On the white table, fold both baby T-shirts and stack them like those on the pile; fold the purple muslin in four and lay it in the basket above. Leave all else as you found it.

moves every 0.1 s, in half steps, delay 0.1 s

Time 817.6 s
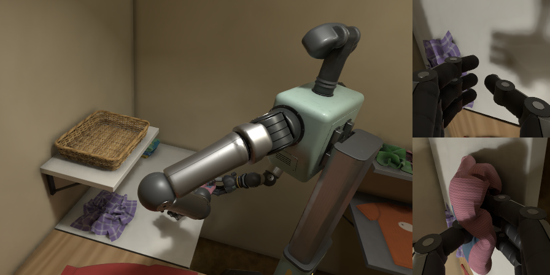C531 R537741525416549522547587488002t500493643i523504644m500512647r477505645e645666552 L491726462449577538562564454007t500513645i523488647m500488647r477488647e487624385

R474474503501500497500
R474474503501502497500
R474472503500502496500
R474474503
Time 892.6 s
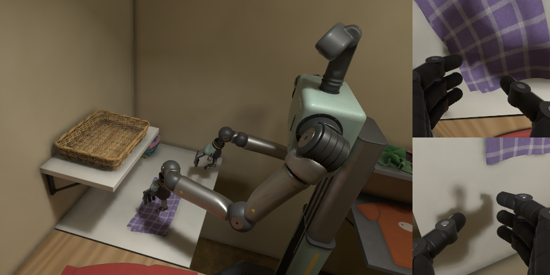C531 R525723545459591508411458517036t500472645i523526646m500526647r477526647e637680523 L474730472473596507571525434043t500532645i523470646m500470647r477470647e555671413

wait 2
L506498499 B502500500
L512498497 B504500500
R502500499 L516500495 B507500500
L518500494 B510500500
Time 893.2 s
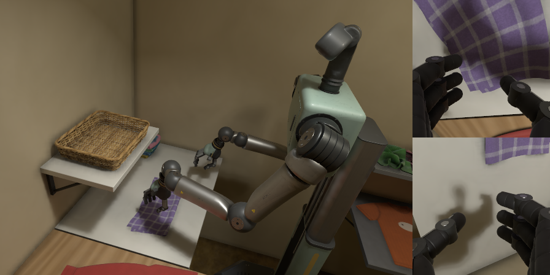C531 R524722545459591508411458517036t500472645i523526646m500526647r477526647e636680523 L474730472473596508571525434043t500532645i523470646m500470647r477470647e555672412

L522500494 B512500500
L526500492 B514500500
L530500492 B514500500
L531498494 B515500500
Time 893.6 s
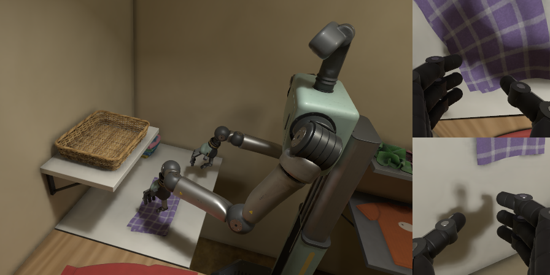C531 R519723547459591508411459517036t500472645i523526646m500526647r477526647e632680525 L474730472473596508571525434043t500532645i523470646m500470647r477470647e554674412

L530498492 B514500500
L528498493 B513500500
L525498495 B511500500
R502498499 L519498496 B509500500
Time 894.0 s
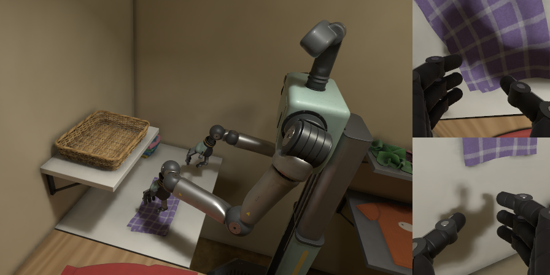C531 R513723548459591508411459517036t500472645i523526646m500526647r477526647e626680526 L474730472473596508571525434043t500532645i523470646m500470647r477470647e554676412

L514498496 B507500500
L510498497 B504500500
hold
hold
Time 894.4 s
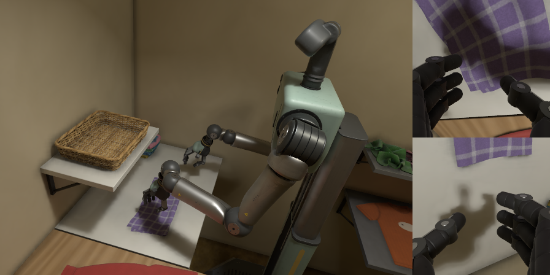C531 R510723549459591508411459517036t500472645i523526646m500526647r477526647e623680527 L474730472473596508571525434043t500532645i523470646m500470647r477470647e553677412

hold
hold
hold
hold
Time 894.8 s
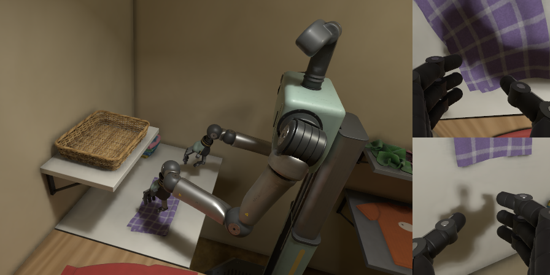C531 R510723549459591508411458517036t500472645i523526646m500526647r477526647e623680527 L474730472473596508571525434043t500532645i523470646m500470647r477470647e553677412

Le485494495
Le469488490
Le459484485
Le455480482
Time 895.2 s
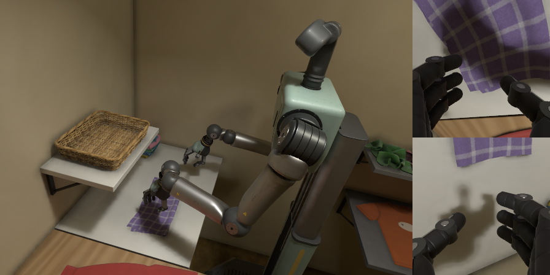C531 R510723549459591508411458517036t500472645i523526646m500526647r477526647e623680527 L474730472473596508571525434043t500532645i523470646m500470647r477470647e550676410

L502498499e452476481
Le449472479
Le445468476
L502498496e443464477
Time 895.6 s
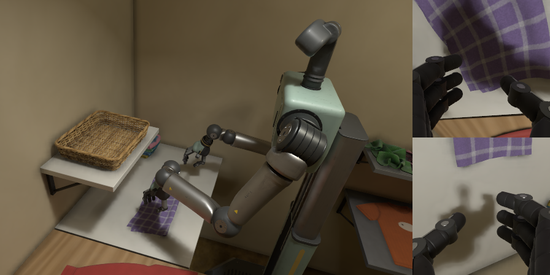C531 R510723549459591508411458517036t500472645i523526646m500526647r477526647e623680527 L474730472473596508570525434043t500532645i523470646m500470647r477470647e541671405

Le443460477
Le444456479
L503496501e430440476
L503496501500500500500e407418466
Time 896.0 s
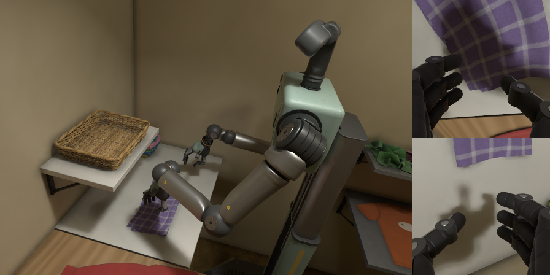C531 R510723549459591508411459517036t500472645i523526646m500526647r477526647e623680527 L474730472473596508571525434043t500532645i523470646m500470647r477470647e534666402

L497498490e427428478
Le448444491
Le451444496
Le454442501
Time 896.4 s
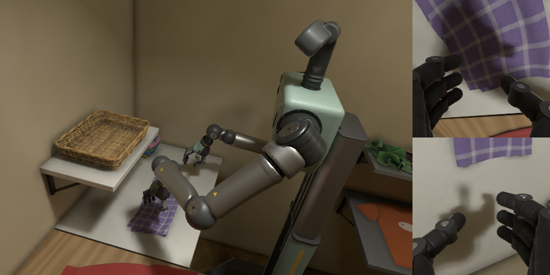C531 R510723549459591508411459517036t500472645i523526646m500526647r477526647e623680527 L474730472473596508570525434043t500532645i523470646m500470647r477470647e518652396

Le455440505
L502498499499500498500e446424510
Le431398517
L494496494498498501500e444410519
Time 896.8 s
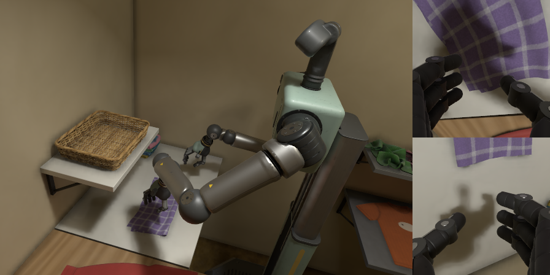C531 R510723548459591508411458517036t500472645i523526646m500526647r477526647e623680527 L475730473474596508570525433043t500532645i523470646m500470647r477470647e511643397

Le462434522
Le468438525
Le476448523
hold
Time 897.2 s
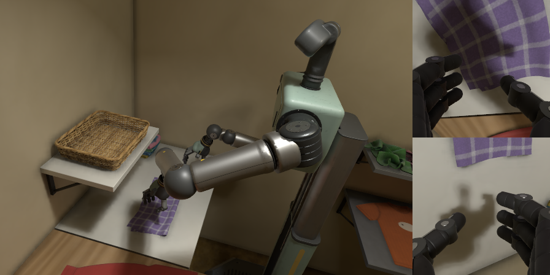C531 R510723549459591508411458517036t500472645i523526646m500526647r477526647e623680527 L474730472473596507571525434043t500532645i523470646m500470647r477470647e501626401

L502498499
hold
hold
L504500511496514498500
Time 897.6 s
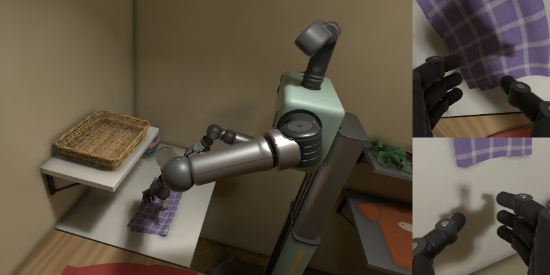C531 R510723549459591508411458517036t500472645i523526646m500526647r477526647e623680527 L474730472474596508571525434043t500532645i523470646m500470647r477470647e500623402

L506504522495526496500
L506504527494532494500
L508504526494532494500
L508504526494532494500
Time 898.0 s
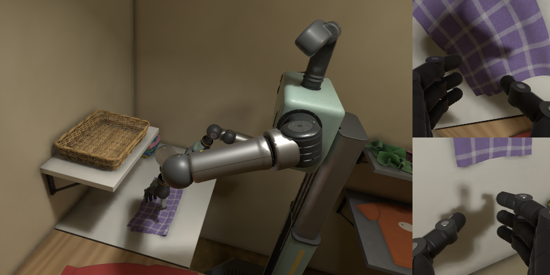C531 R510723549459591508411458517036t500472645i523526646m500526647r477526647e623680527 L475731475478597508560521423043t500532645i523470646m500470647r477470647e499622406

L510506525494532494500e495492540
L508504526494530494500
L508504526494530494500
L508504526494532494500
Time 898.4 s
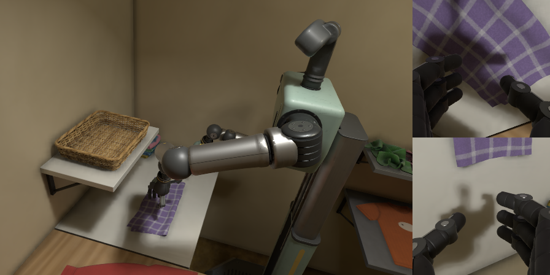C531 R510723549459591508411458517036t500472645i523526646m500526647r477526647e623680527 L476733481484598509541515410043t500532645i523470646m500470647r477470647e498621414

L508504526493532495500
L507504524493530495500
L508504526494530494500
L508504526494532494500
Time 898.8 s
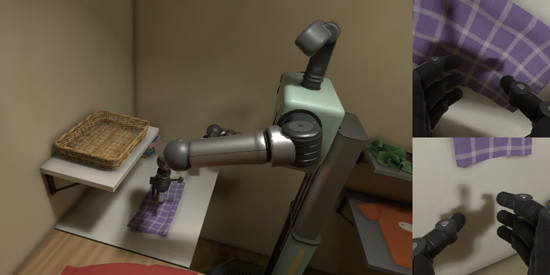C531 R510723549459591508411458517036t500472645i523526646m500526647r477526647e623680527 L477734487490599506519508402043t500532645i523470646m500470647r477470647e499620422

L508504526494532494500
L508504526494532494500
L510506525494532494500
L510504525494530494500
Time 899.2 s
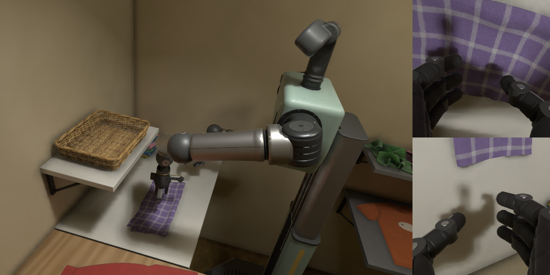C531 R510723549459591508411458517036t500472645i523526646m500526647r477526647e623680527 L479736492496600504495504400043t500532645i523470646m500470647r477470647e500620432

L509504523494528494500
L505502516496518498500
hold
L502498496500500500500
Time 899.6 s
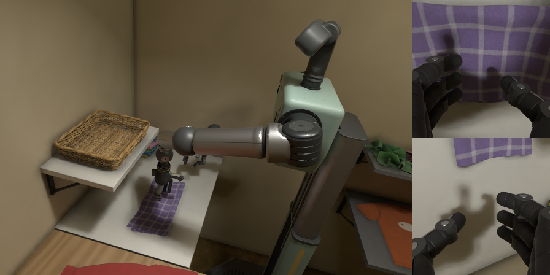C531 R510723549459591508411458517036t500472645i523526646m500526647r477526647e623680527 L480737497500600500476500403043t500532645i523470646m500470647r477470647e503621442

hold
hold
hold
hold
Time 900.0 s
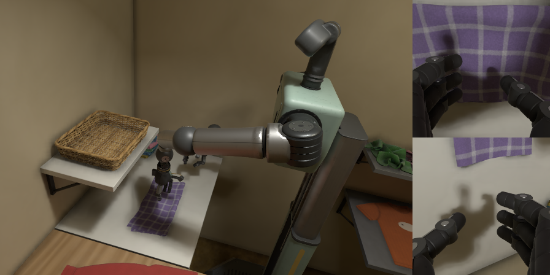C531 R510723549459591508411458517036t500472645i523526646m500526647r477526647e623680527 L480737497500600500476500403043t500532645i523470646m500470647r477470647e503621442

L501500497
hold
hold
hold
L502508499
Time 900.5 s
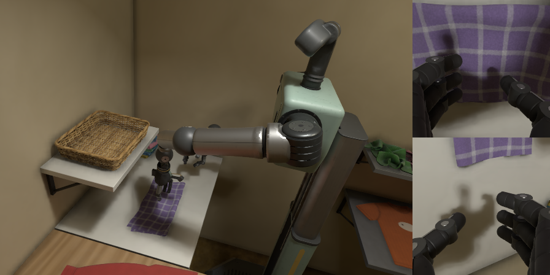C531 R510723549459591508411458517036t500472645i523526646m500526647r477526647e623680527 L480737497500600500476500403043t500532645i523470646m500470647r477470647e503621442

L502520499500498500500
L502526499500496500500
L502526499
L501524497501496502500
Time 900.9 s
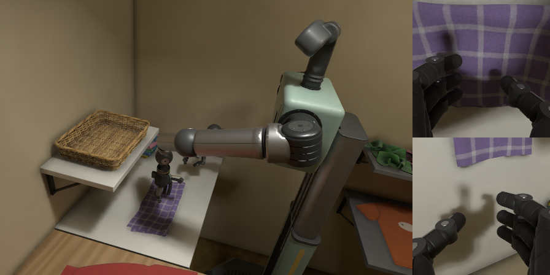C531 R510723549459591508411458517036t500472645i523526646m500526647r477526647e623680527 L480741497500600500477500403043t500532645i523470646m500470647r477470647e505624443

L501524497
L499524498500496500500
L502524499
L502514499
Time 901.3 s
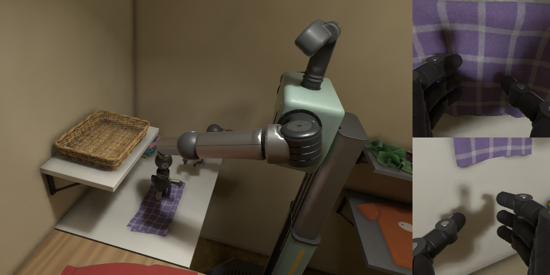C531 R510723549459591508411458517036t500472645i523526646m500526647r477526647e623680527 L479747497500600500480500402043t500532645i523470646m500470647r477470647e508628446

hold
hold
hold
hold
L502500496
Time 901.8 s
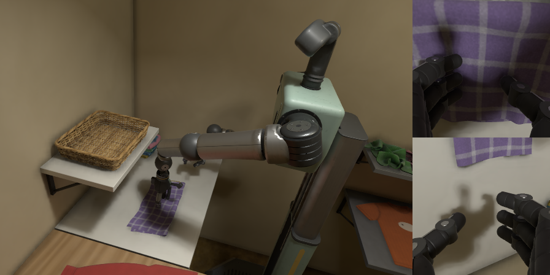C531 R510723549459591508411458517036t500472645i523526646m500526647r477526647e623680527 L479749497500600500480500402043t500532645i523470646m500470647r477470647e509630447

L503504498
L503506498
L502504499
L501502497
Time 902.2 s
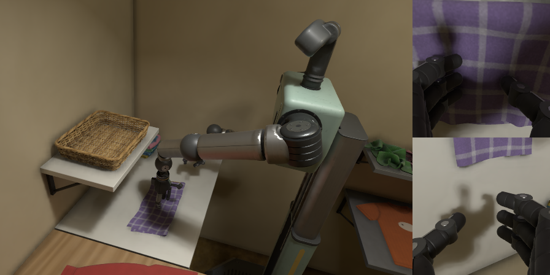C531 R510723549459591508411458517036t500472645i523526646m500526647r477526647e623680527 L480750497500600500480500402043t500532645i523470646m500470647r477470647e509630447

L502504499
L502504499
L503504498
L503504498
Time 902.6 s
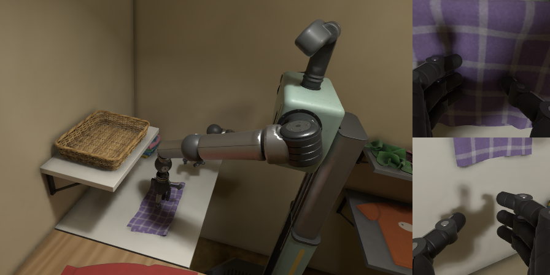C531 R510723549459591508411458517036t500472645i523526646m500526647r477526647e623680527 L479751497500600500480500402043t500532645i523470646m500470647r477471647e510631448

L502504496r500499500
L502504496
hold
Lm500499500
Lr500498500
Lt500497500i500503500m500503500r500503500
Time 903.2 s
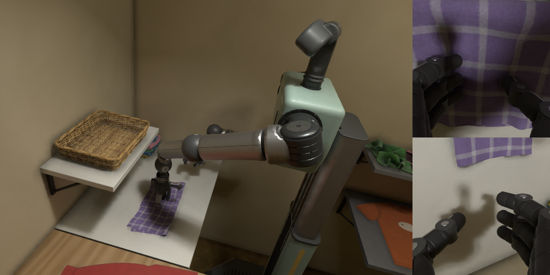C531 R510723549459591508411458517036t500472645i523526646m500526647r477526647e623680527 L479751497500600500480500402043t500531645i523470646m500470646r477471646e510631448

Lt500495500i500504500m500504500r500504500
Li500504500m500504500
Lt500495500i500504500m500504500r500504500
Lt500495500i500504500m500504500r500504500
Lt500495500i500504500m500504500
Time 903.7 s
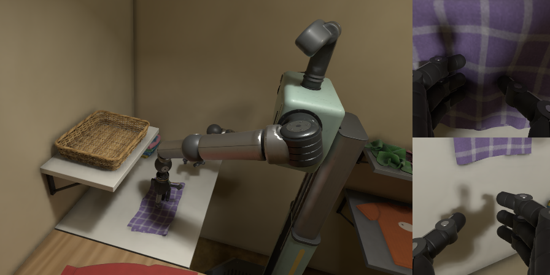C531 R510723549459591508411458517036t500472645i523526646m500526647r477526647e623680527 L479751497500600500480500402035t500527645i523474646m500475646r477475646e511631448

Lt500495500i500504500m500504500r500504500
L503504498t500496500i500504500m500504500
Lt500496500i500504500m500504500r500504500
Lt500496501i500504501m500504501
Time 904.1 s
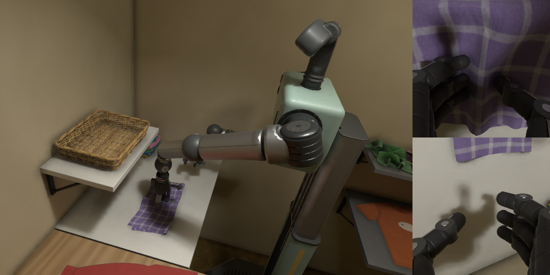C531 R510723549459591508411458517036t500472645i523526646m500526647r477526647e623680527 L479751497500600500480500402026t500523645i523479646m500479646r477479646e511632449

Lt500496501i500504501m500504501r500504501
Lt500496500i500504500m500504500
L504506495t500495500i500505500m500505500r500504501
Lt500494500i500505500m500505500r500505500
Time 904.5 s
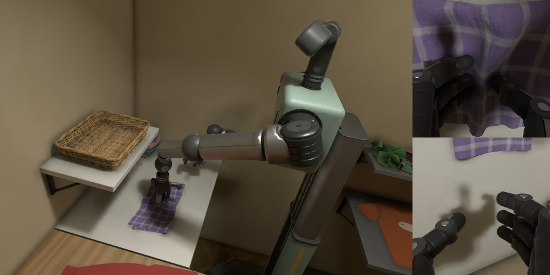C531 R510723549459591508411458517036t500472645i523526646m500526647r477526647e623680527 L479751497500600500480500402018t500519645i523483647m500483647r477483647e511631449

L504504495i500505500m500505500r500505500
Lt500495500i500505500m500505500r500505500
Lt500495500i500505500m500505500r500505500
L503504498t500495500i500505500m500505500r500505500
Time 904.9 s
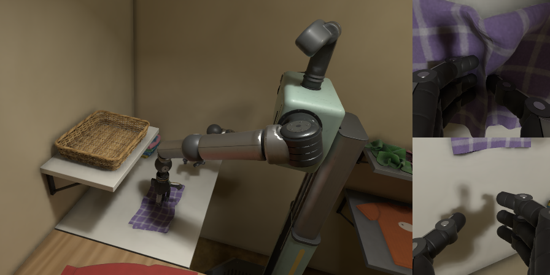C531 R510723549459591508411458517036t500472645i523526646m500526647r477526647e623680527 L479751497500600500480500402008t500514645i523489647m500488647r477488647e510631448

Lt500495500i500505500m500506500r500505500
Lt500495500i500505500m500506500r500505500
Lt500499500i500505500m500504500r500506500
Li500506500m500502499r500506500
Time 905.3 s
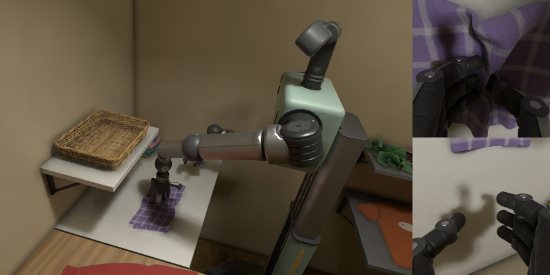C531 R510723549459591508411458517036t500472645i523526646m500526647r477526647e623680527 L479751497500600500480500402003t500512646i523494647m500491648r477493647e511631448

L504504495i500506500r500506500
Lt500491497i500504498m500506498r500503498
Lt500484493i500506496m500510496r500506496
Lt500479490i500508495m500513495r500508495
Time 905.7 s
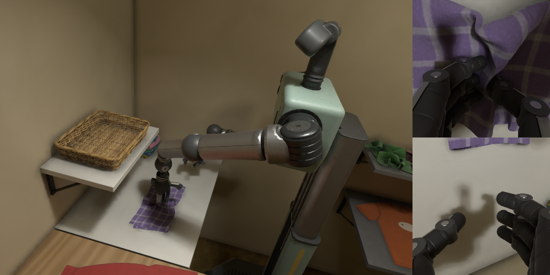C531 R510723549459591508411458517036t500472645i523526646m500526647r477526647e623680527 L479751497500600500480500402002t500512646i523498647m500491648r477497647e510631448

hold
hold
hold
L503504498i500502499
hold
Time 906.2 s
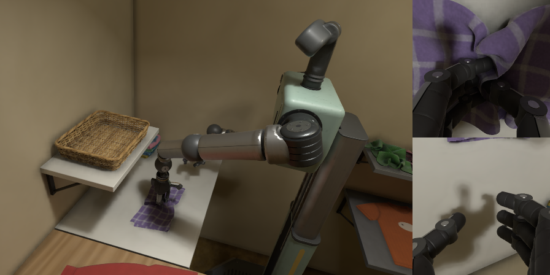C531 R510723549459591508411458517036t500472645i523526646m500526647r477526647e623680527 L479751497500600500480500402000t500508645i523503644m500491648r477501644e510631448

hold
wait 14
L503492498
L505486497
L502482496t500484492
